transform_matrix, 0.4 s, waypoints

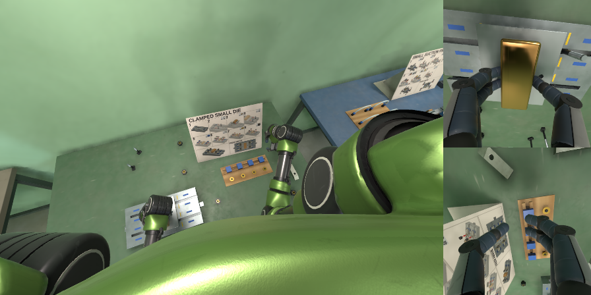R 410 -367 152, 0 0 -100, -100 0 0, 26, tips 0 -22 145, 12 21 147, -12 21 146. L 204 257 103, 1 -1 -100, -5 100 -1, 43, tips 0 30 144, 12 -30 147, -12 -30 147. Base. Camera 92 -15 938, 42 -11 -90, -25 -97 0
right matrix: -0.002 -1.000 0.000 0.410 -1.000 0.002 0.003 -0.367 -0.003 0.000 -1.000 0.152; gripper: 0.026; thumb: 0.000 -0.022 0.145; index: 0.012 0.021 0.147; middle: -0.012 0.021 0.146
left matrix: -0.999 -0.049 0.010 0.204 -0.049 0.999 -0.007 0.257 -0.010 -0.007 -1.000 0.103; gripper: 0.043; thumb: 0.000 0.030 0.144; index: 0.012 -0.030 0.147; middle: -0.012 -0.030 0.147
base: 0.000 0.000 0.000

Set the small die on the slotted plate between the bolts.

right matrix: -0.003 -1.000 -0.005 0.409 -1.000 0.003 0.001 -0.367 -0.001 0.005 -1.000 0.153; gripper: 0.027; thumb: 0.000 -0.023 0.146; index: 0.012 0.022 0.147
left matrix: -0.999 -0.050 0.012 0.204 -0.050 0.999 -0.007 0.265 -0.012 -0.007 -1.000 0.102; gripper: 0.030; thumb: 0.000 -0.001 0.132; index: 0.012 -0.004 0.138; middle: -0.012 -0.003 0.138
